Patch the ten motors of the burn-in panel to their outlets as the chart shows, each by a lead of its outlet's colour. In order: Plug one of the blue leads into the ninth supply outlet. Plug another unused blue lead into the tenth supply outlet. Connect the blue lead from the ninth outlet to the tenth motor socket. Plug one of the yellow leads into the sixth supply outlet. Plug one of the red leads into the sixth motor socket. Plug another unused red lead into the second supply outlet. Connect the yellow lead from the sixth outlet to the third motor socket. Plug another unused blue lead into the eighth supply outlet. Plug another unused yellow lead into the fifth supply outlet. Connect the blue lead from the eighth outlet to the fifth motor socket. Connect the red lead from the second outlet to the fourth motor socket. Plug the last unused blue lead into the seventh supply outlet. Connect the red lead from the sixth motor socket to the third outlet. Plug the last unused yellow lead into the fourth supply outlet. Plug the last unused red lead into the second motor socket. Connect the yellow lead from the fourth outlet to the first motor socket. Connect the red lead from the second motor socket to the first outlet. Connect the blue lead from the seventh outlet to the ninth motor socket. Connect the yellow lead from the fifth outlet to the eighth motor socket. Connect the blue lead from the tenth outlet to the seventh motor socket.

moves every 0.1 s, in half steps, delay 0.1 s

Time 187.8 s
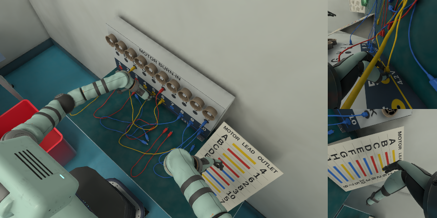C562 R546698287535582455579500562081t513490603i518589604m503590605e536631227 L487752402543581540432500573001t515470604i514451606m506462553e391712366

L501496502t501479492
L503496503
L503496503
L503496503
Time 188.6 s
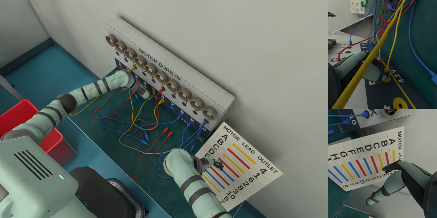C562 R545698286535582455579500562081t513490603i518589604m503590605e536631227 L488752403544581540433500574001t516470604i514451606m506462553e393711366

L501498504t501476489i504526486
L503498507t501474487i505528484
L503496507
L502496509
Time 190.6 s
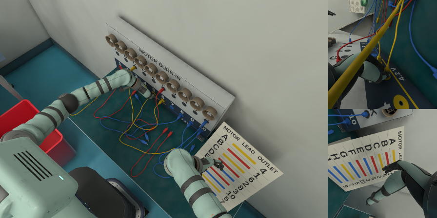C562 R546698287535582455579500562081t513490603i518589604m503590605e536631227 L489752404543581540432500574000t516469604i513451606m506462553e395711366

hold
hold
Lt501480491i504522490
Lt500493498i501508498
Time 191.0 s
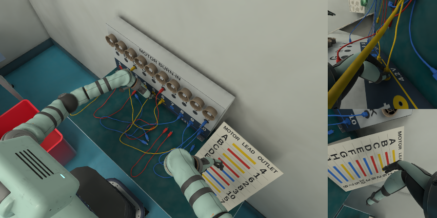C562 R546698286535582455579500562081t513490603i518589604m503590605e536631227 L489752404543581540432500574001t515469604i513451606m506462553e395711366

Lt500501500i500499500
Lt500501500i500499500
Lt500502499i500499499
L499496498i500499499
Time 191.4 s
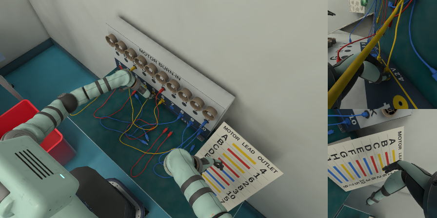C562 R546698286535582455579500562081t513490603i518589604m503590605e536631227 L488752404543581540432500573004t515471604i513448606m506462553e394711366

Lt500505500i500496499m500500501
Lt499506501i500495500m500499503
Li500496500m500501504
Lt498503500i499499500m500502507
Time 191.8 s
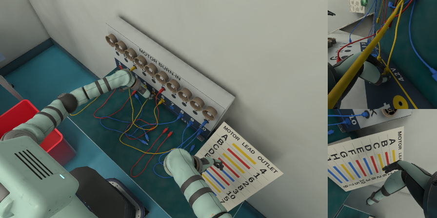C562 R545698286535582455579500562081t513490603i518589604m503590605e536631227 L488752404543581540432500573010t515475604i513444605m506462554e394711366

L497494497
L490480489t499500500i500501500
L480466481m499500502
L470468472500492500500
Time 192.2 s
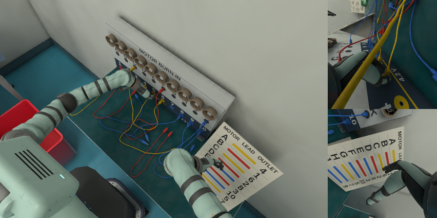C562 R546698287535582455579500562081t513490603i518589604m503590605e536631227 L488750403543581540432500573012t513478604i512443605m506464560e393711366

L466476471500484500500m500500502
L473488483498476500500
L482500498498470500500
L486504505500466500500
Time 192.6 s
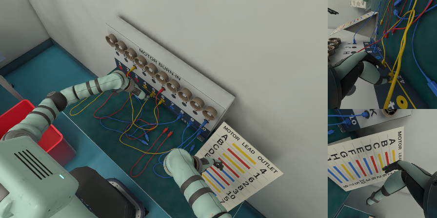C562 R545698286535582455579500562081t513490603i518589604m503590605e536631227 L481746399538581545424500565011t513478604i513443605m505464562e382711367

L488506505500466500500
L488504505500466500500
L488504505500466500500
L488502505500464500500
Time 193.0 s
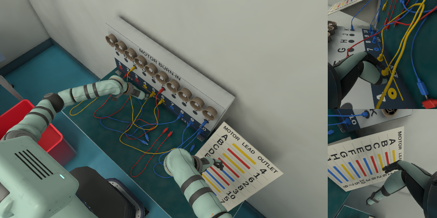C562 R546698287535582455579500562081t513490603i518589604m503590605e536631227 L478747401525581553410500543011t513478604i513444605m506464563e378712366

L488502505500464500500
L488504507500466500500
L488504507500466500500
L488504507500464500500
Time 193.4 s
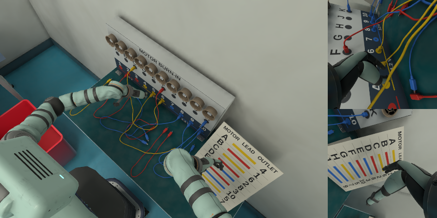C562 R545698286535582455579500562081t513490603i518589604m503590605e536631227 L475749403510581557402500518011t513478604i513444605m506464563e378717363

L488504507500464500500
L488502505500464500500
L488502505500464500500
L488504507502466500500
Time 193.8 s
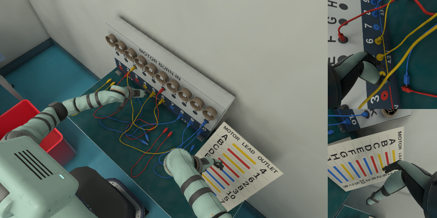C562 R545698287535582455579500562081t513490603i518589604m503590605e536631227 L472750405495582557400500490011t513478604i513444605m506464563e381722359

L488504507502466500500
L488504507500464500500
L488506507500464500500
L488514507500468500500
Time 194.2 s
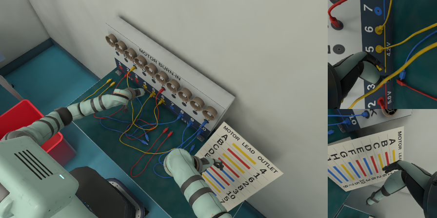C562 R546698286535582455579500562081t513490603i518589604m503590605e536631227 L469752407480582553407500464011t513478604i513444605m506464563e387726355

L490526506500474500500
L493536503502484500500
L496538499
L498524500
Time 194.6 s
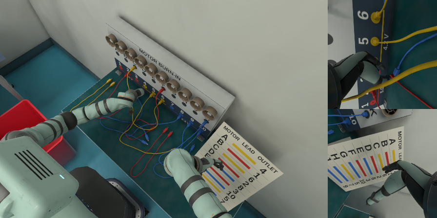C562 R546698286535582455579500562081t513490603i518589604m503590605e536631227 L467758408470582548416500446011t513478604i513444605m506464563e391729351

hold
hold
hold
L499506498
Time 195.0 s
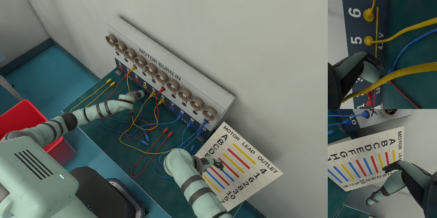C562 R546698286535582455579500562081t513490603i518589604m503590605e536631227 L467761408469582549416501446011t513478604i513444605m506464563e391729351

L499514498498502500500
L499516498
L498514500500502500500
L498508500
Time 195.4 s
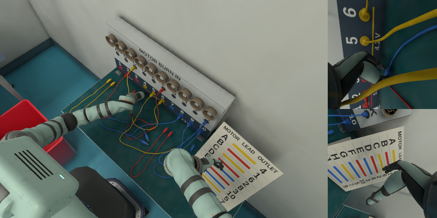C562 R546698286535582455579500562081t513490603i518589604m503590605e536631227 L467765408470582548415500447011t513478604i513444605m506464563e391730350

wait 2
Lt500501500
hold
Lt500496500i500505500
hold
Li500505500
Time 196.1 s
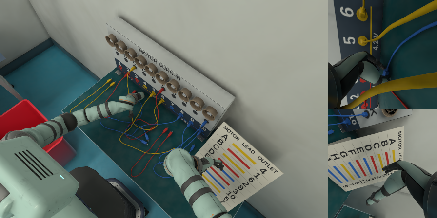C562 R546698286535582455579500562081t513490603i518589604m503590605e536631227 L467766408470582549415500448009t513476604i513446605m506464563e391730350

Lt500496500i501505500
Li501505500
Lt500496500i501506500
Lt500498499i500504498
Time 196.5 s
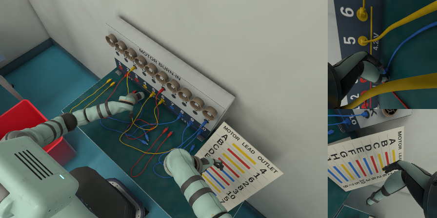C562 R546698286535582455579500562081t513490603i518589604m503590605e536631227 L467766408470582549415500448004t513473604i513450606m506464563e391730350

Lt501492497i502510496m500500498
Lt501487495i502514494m500500497
Lt500491497i501508497
Lt500494498i501506498m500500497
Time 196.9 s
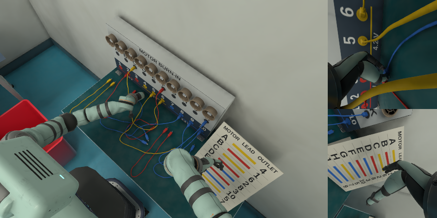C562 R546698286535582455579500562081t513490603i518589604m503590605e536631227 L467766408470582549415500448002t513472604i513451605m506464560e391730350

Lm500500497
hold
Lm500500497
hold
L499482498t501491498i501508497m500500497
L499458498i501509497
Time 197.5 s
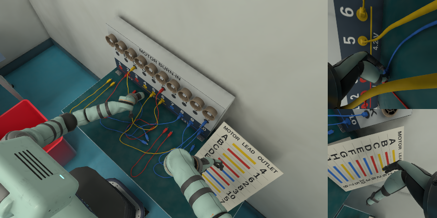C562 R546698286535582455579500562081t513490603i518589604m503590605e536631227 L467766408470582549415500448003t513473604i513451605m506464556e391730350

L498432500
L498408500t501491497m500499499e508482518
L500396500t502488496i502511496m500499499
L500394500500500502500t502486495i503514495
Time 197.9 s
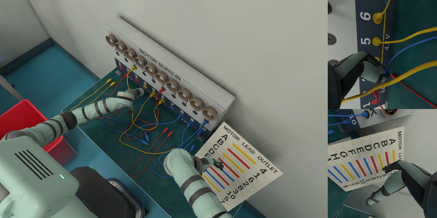C562 R546698286535582455579500562081t513490603i518589604m503590605e536631227 L467752408470582549415500448002t513472604i513451605m506463554e391728352

L499392498t502485494i503516493
L499394496500502500500t502483493i503518492
L497396487500506500500t502481492i502520490
L492398471500510500500t503479492i504520491e524478512
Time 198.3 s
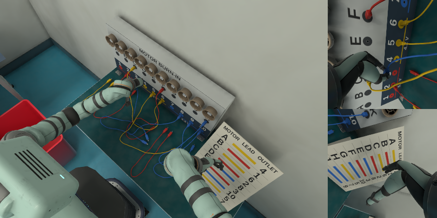C562 R546698286535582455579500562081t513490603i518589604m503590605e536631227 L467729408471582549414500449002t513472604i513452605m506463553e396723356

L487414452500518500500
L479438431500528502500
L476462420500534502500
L477484416500534500500
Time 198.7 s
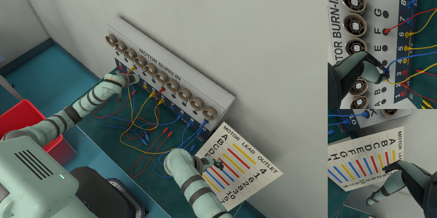C562 R546698286535582455579500562081t513490603i518589604m503590605e536631227 L465712398478582553408500462001t513471604i513451605m506463553e399722356

L478496419500534500500
L481500426498536500500
L486500437498536500500
L493500451499534498500
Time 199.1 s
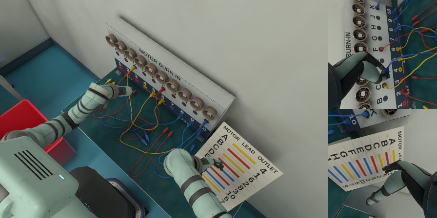C562 R546698286535582455579500562081t513490603i518589604m503590605e536631227 L460710381494582558401501488001t513471604i513451605m506463553e394728351

L501500469497534495500
L508500485496536493500
L516498502496536489500
L524498520497534487500e501504496
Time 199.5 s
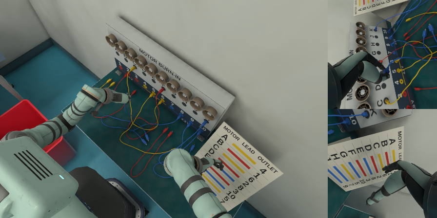C562 R546698286535582455579500562081t513490603i518589604m503590605e536631227 L461710374512582556401504515001t513471604i513451605m506463553e388730350

L531496536495532486500e513500497
L536496546495532485500e519492505
L541496553495532485500e526486510
L542496557493530484500e535480517
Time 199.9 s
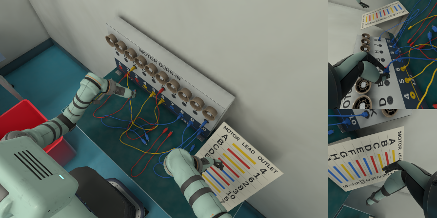C562 R546698286535582455579500562081t513490603i518589604m503590605e536631227 L469710381534581547409515539001t513471604i513451605m506463553e390730351

L542496557492530484500e538472521
L540498557491530486500e542464524
L534516547495524488500
L524548528497514493500
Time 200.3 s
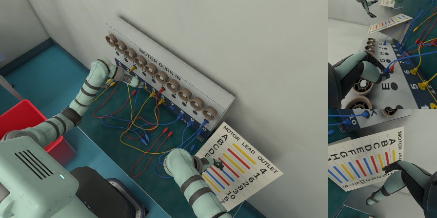C562 R546698287535582455579500562081t513490603i518589604m503590605e536631227 L479710393552579531423528558001t513471604i513451605m506463553e398723355

L518558521499506498500
L518544521
L513526515
L505508505
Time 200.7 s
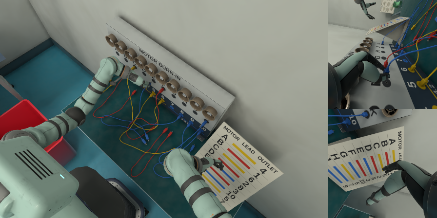C562 R545698286535582455579500562081t513490603i518589604m503590605e536631227 L485721400557578526429532563001t513471604i513451605m506463553e402722355

L500498500t502483493i503518492m500500499
Lt501490497i502512496
Lt501493498i500509497
Li497510496
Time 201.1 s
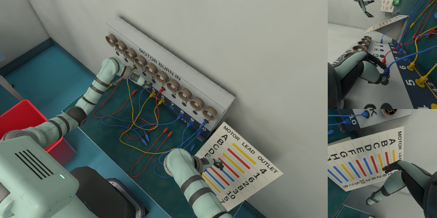C562 R546698286535582455579500562081t513490603i518589604m503590605e536631227 L486722401557578526428531562001t512471604i518451606m506463553e403722354

Lt503492497
Lt503491497i501509496
hold
hold
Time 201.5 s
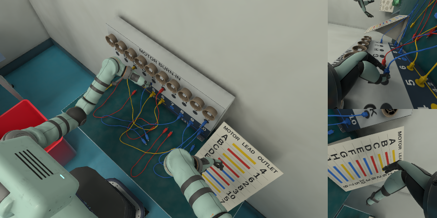C562 R546698286535582455579500562081t513490603i518589604m503590605e536631227 L486722401557578526428531562003t514472604i514452605m506463552e403722354

L500496500498498501500
L501496502495494503500
L501498502495492505500
L501498502495494505500
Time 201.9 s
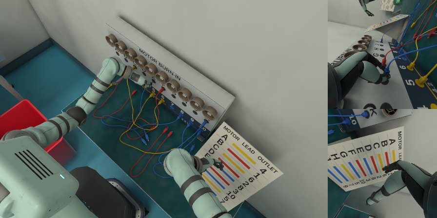C562 R546698286535582455579500562081t513490603i518589604m503590605e536631227 L486722401555579526427531560003t514472604i514451605m506463552e403722355

L501496502498496501500
L501496502
L502496500
L501496502
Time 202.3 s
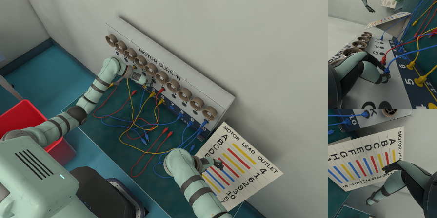C562 R546698286535582455579500562081t513490603i518589604m503590605e536631227 L487722402553581526424531557003t514472604i514451605m506463552e404721355

L503496503
L503496503
hold
L500498502t500488496i501510496
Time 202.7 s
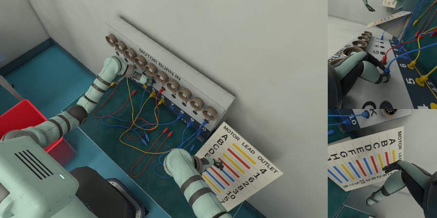C562 R545698286535582455579500562081t513490603i518589604m503590605e536631227 L488722403553581526424531557003t515472604i514451605m506463552e405720356

Lt500486495i501513495
Lt501484494i502515494
Lt501482493i503517493
Lt502477490i504522490
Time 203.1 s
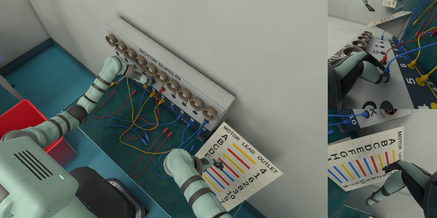C562 R545698286535582455579500562081t513490603i518589604m503590605e536631227 L488722403553581526424531557002t515472604i514451605m506463552e405720356

L500498502t502474488i502525487
L501500502i500526486
L503500507
L502502511i505526487
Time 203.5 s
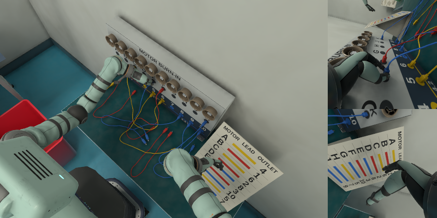C562 R545698286535582455579500562081t513490603i518589604m503590605e536631227 L488722403553581526424531557001t514471603i514452605m506463552e405719356

hold
hold
L500500508
L500500510
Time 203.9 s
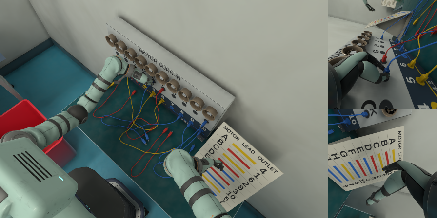C562 R545698286535582455579500562081t513490603i518589604m503590605e536631227 L488722403553581526424531558001t514470603i514451605m506463552e406719356

L501500513
L503500513
L505502515
L505502514
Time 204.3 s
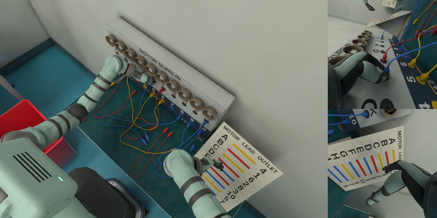C562 R546698286535582455579500562081t513490603i518589604m503590605e536631227 L488722404553581526425531558001t514470603i514451605m506463552e406718357

Li505527485
hold
L498500501
L493498494
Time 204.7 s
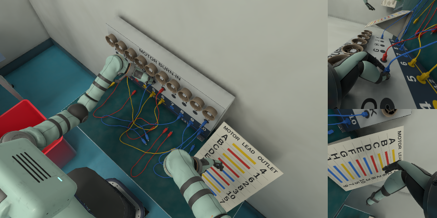C562 R545698286535582455579500562081t513490603i518589604m503590605e536631227 L489722405553581526425531558001t515470603i514451605m506463552e407717357

L493498494
hold
hold
hold
